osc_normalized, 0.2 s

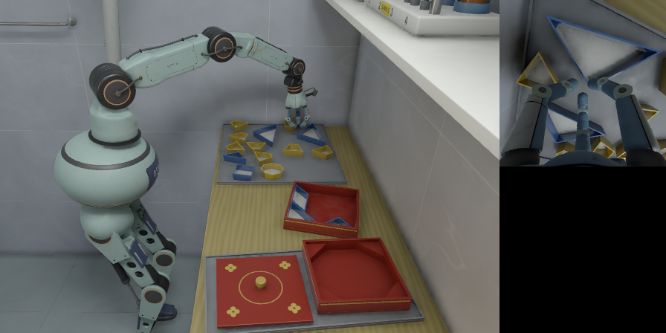R 626 356 69, 16 6 -99, -14 -99 -9, 18, tips 0 -17 147, 15 9 147, -14 8 146. Base. Camera 392 -1236 773, 2 87 -50, 100 -1 1

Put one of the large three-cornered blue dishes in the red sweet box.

[0.000, 0.000, 0.000, 0.000, 0.000, 0.000, 0.75, 0.000, 0.000, 0.000, 0.000, 0.000, 0.000, 0.000, 0.000, 0.000, 0.000, 0.000, 0.000]
